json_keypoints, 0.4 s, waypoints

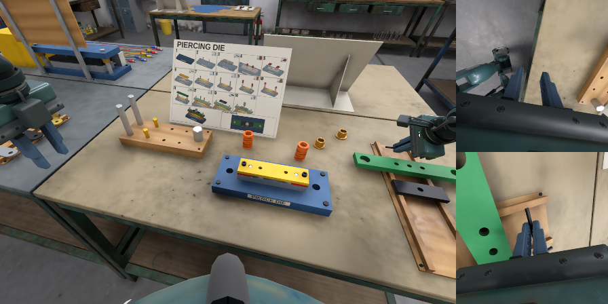R 593 -536 47, 51 -4 -86, 84 -17 51, 5. L 391 331 212, -1 1 -100, 96 -27 -1, 30. Base. Head 0 43. Camera 112 0 479, 73 0 -68, 0 -100 0
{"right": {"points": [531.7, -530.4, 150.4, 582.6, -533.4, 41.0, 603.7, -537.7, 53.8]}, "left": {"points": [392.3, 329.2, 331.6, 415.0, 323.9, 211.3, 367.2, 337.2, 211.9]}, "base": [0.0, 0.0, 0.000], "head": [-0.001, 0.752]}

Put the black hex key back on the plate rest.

{"right": {"points": [533.0, -531.4, 145.9, 585.8, -536.0, 37.8, 602.7, -540.3, 48.1]}, "left": {"points": [392.0, 329.5, 331.7, 414.8, 324.2, 211.4, 366.9, 337.6, 212.1]}, "base": [0.1, 0.0, 0.000]}
